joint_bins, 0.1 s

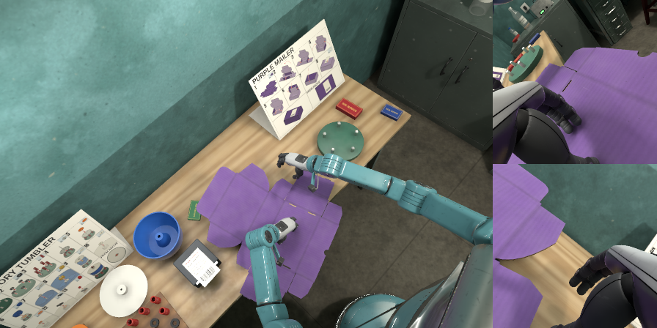R joints 60 13 -38 61 23 -48 26, 728 -133 855, 24 16 -96, 96 8 26, 55, tips 15 12 124, 21 83 126, 4 82 125. L joints 70 16 -62 60 87 -68 -58, 569 49 817, 0 0 -100, -3 100 0, 46, tips 16 -17 124, 21 -78 125, 4 -77 125. Torso joints 262. Base. Camera 327 288 2067, 39 -24 -89, -69 -71 -11

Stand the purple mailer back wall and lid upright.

131 123 126 121 116 124 135 137 128 129 128 128 128 128 128 128 128 128 128 128 128 128 128 128 134 127 128 129 128 128 128 128 128 128 128 128 128 128
